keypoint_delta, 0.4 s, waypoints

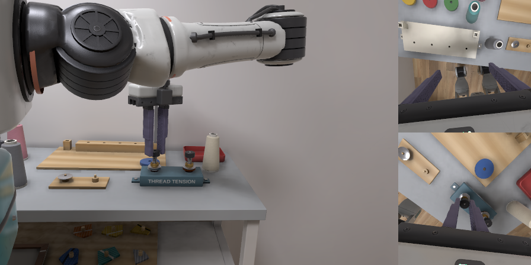R -98 230 719, 0 100 0, 75 0 66, 25. L -520 109 556, 0 100 0, 93 0 38, 128. Base. Camera 316, 2 24 97, 100 -6 0

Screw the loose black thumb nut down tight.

R500500500501501534499501464
